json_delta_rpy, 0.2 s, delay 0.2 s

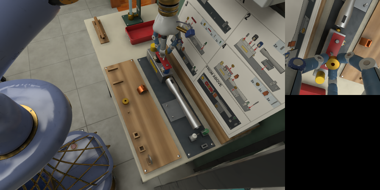R 611 -8 127, -2 -12 -99, -94 34 -2, 19, tips 0 -17 146, 15 9 146, -16 9 146. Base. Camera 278 -332 593, 29 40 -87, 82 -57 2

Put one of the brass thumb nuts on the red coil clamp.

{"arm": {"grip": 0.03}}
